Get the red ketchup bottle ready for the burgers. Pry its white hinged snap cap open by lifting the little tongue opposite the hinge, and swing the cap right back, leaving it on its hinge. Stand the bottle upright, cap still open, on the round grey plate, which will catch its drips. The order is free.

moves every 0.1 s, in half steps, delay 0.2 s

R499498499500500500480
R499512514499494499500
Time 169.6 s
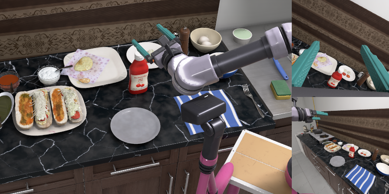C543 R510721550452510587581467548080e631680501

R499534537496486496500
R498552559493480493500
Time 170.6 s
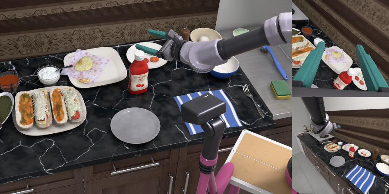C543 R508748580427526563555466577060e632679510

R498512513499494499500
R499512514499494499500
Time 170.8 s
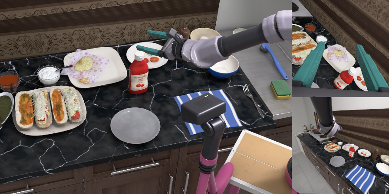C543 R509751583425528560551466579060e631680513

R500514511499494499500
R500516511499494499500e498504524
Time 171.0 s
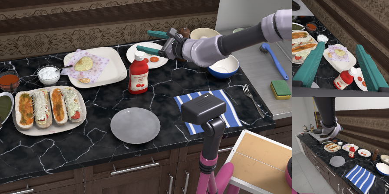C543 R508752584424528558549467581060e631680514

R498514513499494499500e506504538
R501512516497496497500e512504549
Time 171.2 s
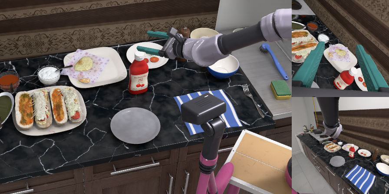C543 R509754586423529556547467582060e630680515

R498514513497494497500e513506556
R498512513499494499500e519508562
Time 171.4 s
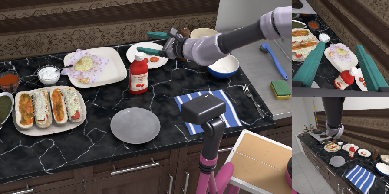C543 R508755588422530555545467583060e630681519

R499514517499494499500e521512573
R499516520497492497500e528518586
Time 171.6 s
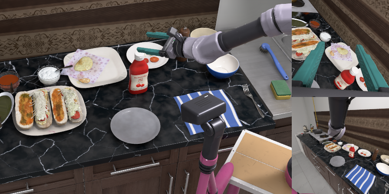C543 R508757589421532553543467584060e632681524

R499520523497490497500e529524590
R500520524497490497500e528528589
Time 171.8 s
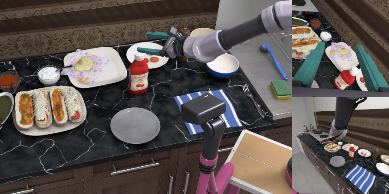C543 R508759591421532551542467585060e634682531

R499520523499490499500e526530585
R499522525496490498500e525534580
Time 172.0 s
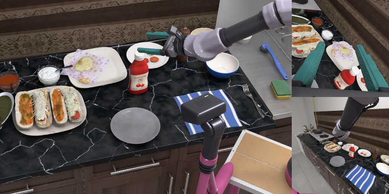C543 R508761594419534548538468587060e637685541

R497536538494484497500e531552605
R499554558493476493500e541580636
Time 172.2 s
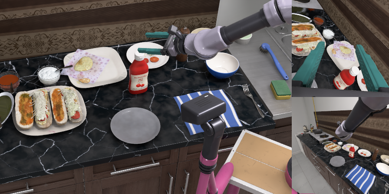C543 R508763596418535545535468588060e640688549

R501570575492472491500e546602648
R501574578492470491500e539608630
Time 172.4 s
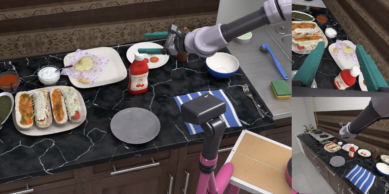C543 R508768601416537539529470591060e643692559

R500574576490470493500e523600604
R500572576489470491500e503582574
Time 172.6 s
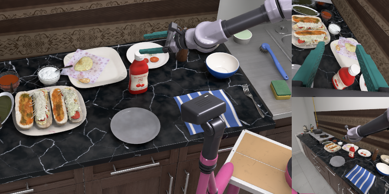C543 R508775609414541529519472594060e648702573

R501574578491470490500e480562549
R501572575492470491500e458548531
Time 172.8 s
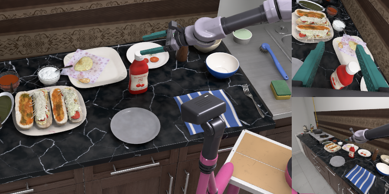C543 R508783617413545519508475596060e651712584

R500564568492474494500e448542523
R500554559493478493500e451546523
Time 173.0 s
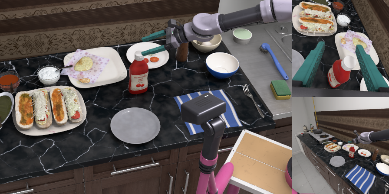C543 R509791626413548508497478598060e649719590

R500536538495484494500e467536517
R501518516
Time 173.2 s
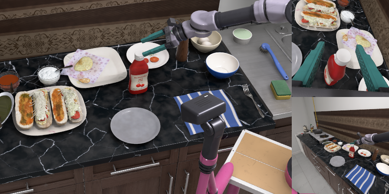C543 R509798633414550499487481597060e644724593

hold
hold
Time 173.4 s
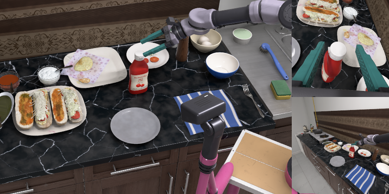C543 R509801637415552493482483597060e640728595

hold
R501496499
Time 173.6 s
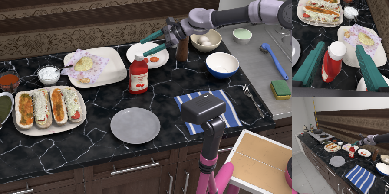C543 R509801637415552493482483597060e639729595

R500500497
R493512495
R485522492e480512502
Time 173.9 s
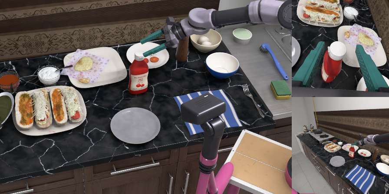C543 R509801637415552493482483597060e639729595

R480526494e473510500
R483522494503500500500
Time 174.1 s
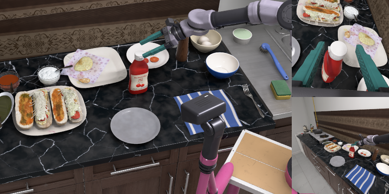C543 R508803636415552493482483597060e639729595

R490514495
hold
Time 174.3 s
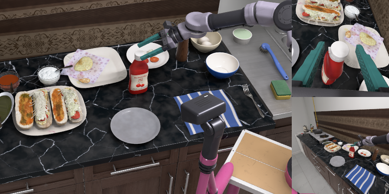C543 R506806636415552493482483597060e636731595

hold
hold
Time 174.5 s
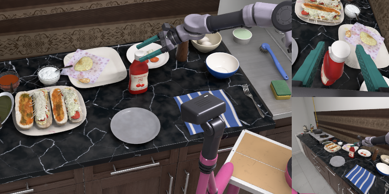C543 R505807636415552494482482597060e635732596

R500498497
hold
R500496494
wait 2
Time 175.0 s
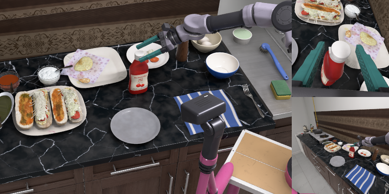C543 R505808636415552494482482597060e635732596

hold
R500498497500500500479
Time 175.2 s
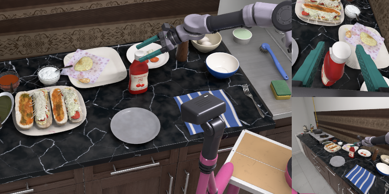C543 R505807635415552494482482597060e635731596

hold
hold
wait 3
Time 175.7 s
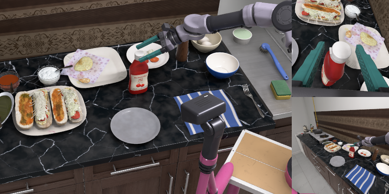C543 R505807635415552494482482597057e635731596

R501498499496500498500
R500496500486500494494
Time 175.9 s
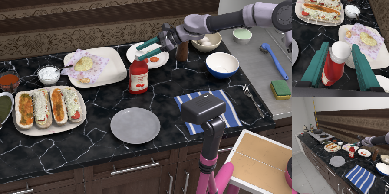C543 R505807635415552494482482597044e635731596

R500496500474498489500
R499494499465498486500
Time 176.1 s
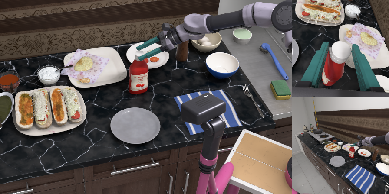C543 R505807636415552493482484597044e635731596

R500494500461500484500
R499494501461500484500
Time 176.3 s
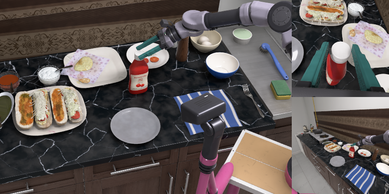C543 R505807636417555486481495598044e631731594

R499494501465500486500
R500496500478500491500
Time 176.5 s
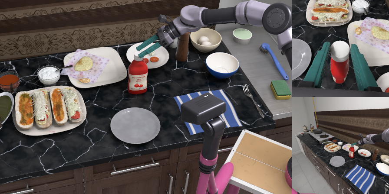C543 R505806636420557479481510598040e627732594

hold
R500496497500500500500
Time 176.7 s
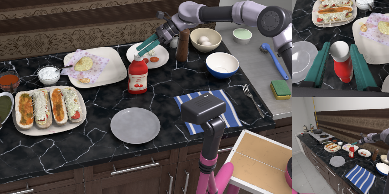C543 R505806637423557472482523596038e624736595

hold
hold
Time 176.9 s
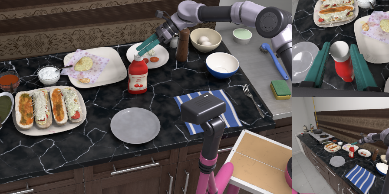C543 R505806637424557471482524595038e622737595

R500498497500500500523
hold
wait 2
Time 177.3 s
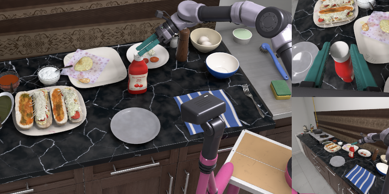C543 R505806637424557471482524595038e622737595

hold
hold
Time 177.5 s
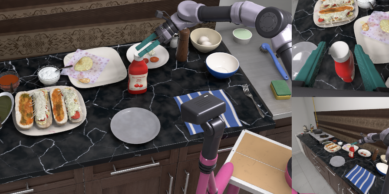C543 R505806636424558471482524595061e622737595

R501496499503502500500
R500498497508506503500
R499500496515510505500
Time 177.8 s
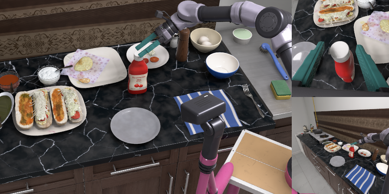C543 R505806636424557471482524595061e622737595

R500502494522514507500
R500500494527516508500
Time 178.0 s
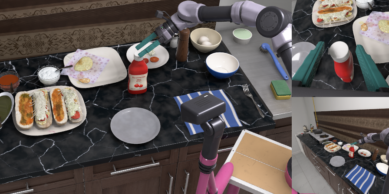C543 R504806637423558474483522596061e623735594

R502502496528518510500
R499502496528518510500
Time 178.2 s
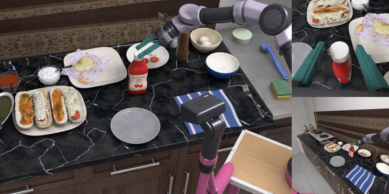C543 R504806636420557482488514598061e625731593

R499502496528518510500
R499502496527516508500
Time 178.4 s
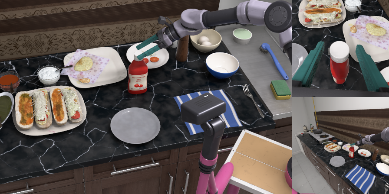C543 R504807636418556492493504600061e629728592

R502502496521514505500
R502498496514510503500
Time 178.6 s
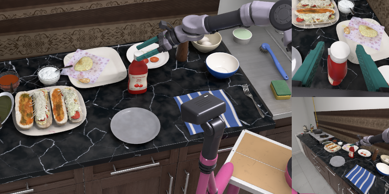C543 R504807636416554503500494600061e633727593

hold
hold
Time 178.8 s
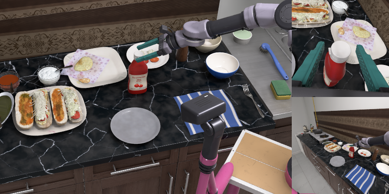C543 R504808636415552512505486599061e637730595

hold
R499498499500500500476
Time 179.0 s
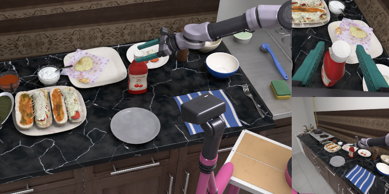C543 R504808636415551515507483598061e640731596

hold
R500498497
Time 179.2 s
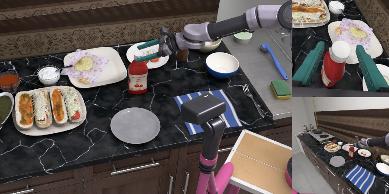C543 R504808635415550515507483598061e640731597

hold
hold
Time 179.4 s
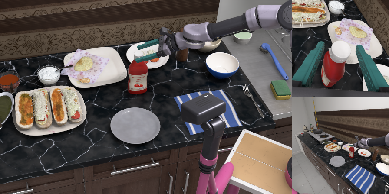C543 R504808636415551515507483598061e639731596

hold
R500498497497500500500
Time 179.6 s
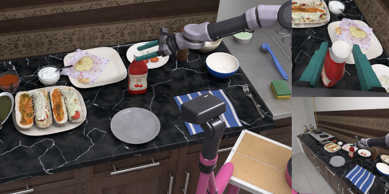C543 R504808636415551515507483598044e639731597

R501496499487500498492
R501496499478500496500
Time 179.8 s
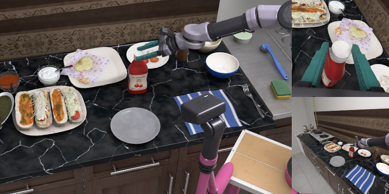C543 R504808636415551515507483598044e639731597

R499494499473500495500
R499492499470500495500
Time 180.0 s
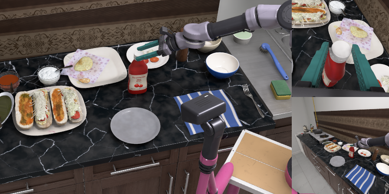C543 R504808636415551513507486599044e638730595

R500492500469500493500
R500492500469500493500
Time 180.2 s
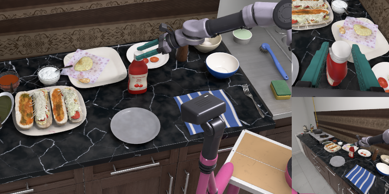C543 R504807636416554508507496600044e633726592

R501492501472500493500
R501494501476500495500
